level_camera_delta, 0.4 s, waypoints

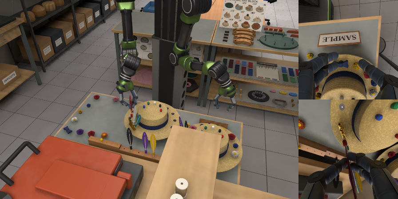R -109 866 1034, 22 94 -27, 93 -12 35, 0, tips 0 -7 145, 12 5 147, -12 10 146. L 410 915 1073, 0 100 0, 88 0 -48, 40, tips 0 29 146, 12 -28 146, -12 -28 146. Base. Camera 1086, -1 62 78, 100 1 0

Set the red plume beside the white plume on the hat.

R500513500500500500501t500510496i500491496m500494498 L500500500500500500499t500500500i500500500m500500500 B500500500
